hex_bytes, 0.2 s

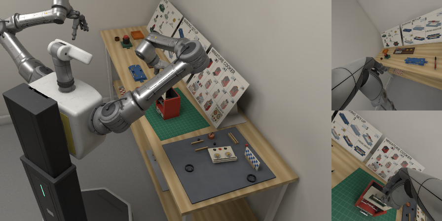R 8 918 1387, -3 100 1, 91 2 41, 0, tips 17 42 134, 26 57 135, 7 58 135, -11 46 60. L -446 770 1609, 0 100 0, -30 0 -95, 104, tips 9 10 133, 25 -112 135, 6 -113 135, -11 -113 131. Base. Camera 1148, 2 63 78, 100 -3 0

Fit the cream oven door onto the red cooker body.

80B801841800800800FFF80080C802800800800800800800800800800800800800800800800000800800800800800800800800800800800800800800800
